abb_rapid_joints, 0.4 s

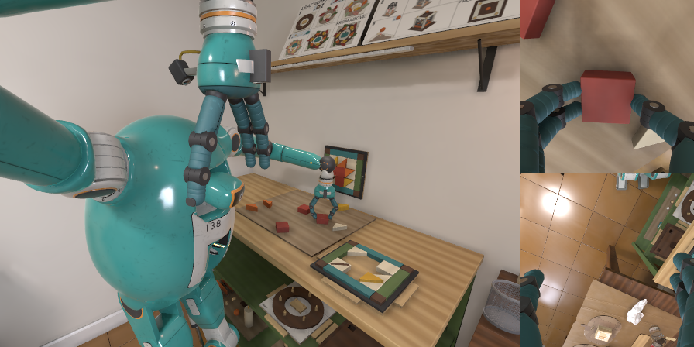R joints 121 84 -70 112 127 -109 -28, 327 -250 451, 0 0 -100, 0 100 0, 126, tips 0 -75 146, 12 74 147, -12 74 147. L joints 5 76 -5 98 -104 84 22, 335 527 40, 0 -1 -100, 98 20 -1, 47, tips 0 32 145, 12 -32 146, -12 -32 146. Torso joints 482. Base. Camera 472 -506 534, -38 88 -28, 92 39 0
T_ROB_R: MoveAbsJ [121.1,84.2,-69.8,111.7,127.3,-108.9,-28.2], vmax, fine, tool0;
T_ROB_R: g_MoveTo 126.1;
T_ROB_R: Set_thumb [0.0,-74.9,145.6];
T_ROB_R: Set_index [11.5,73.6,146.7];
T_ROB_R: Set_middle [-11.5,73.6,146.7];
T_ROB_L: MoveAbsJ [4.9,76.2,-4.9,97.8,-104.4,83.7,21.6], vmax, fine, tool0;
T_ROB_L: g_MoveTo 46.7;
T_ROB_L: Set_thumb [0.0,31.9,145.2];
T_ROB_L: Set_index [11.5,-32.0,146.4];
T_ROB_L: Set_middle [-11.5,-31.9,146.3];
Set_torso [481.8];
Set_base [0.0,0.0,0.0];

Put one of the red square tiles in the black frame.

T_ROB_L: MoveAbsJ [4.2,79.5,-1.7,99.8,-100.9,86.0,22.5], vmax, fine, tool0;
T_ROB_L: g_MoveTo 32.1;
T_ROB_L: Set_thumb [0.0,21.8,142.8];
T_ROB_L: Set_index [11.5,-23.1,144.6];
T_ROB_L: Set_middle [-11.5,-23.0,144.6];
Set_base [0.0,-0.1,0.0];
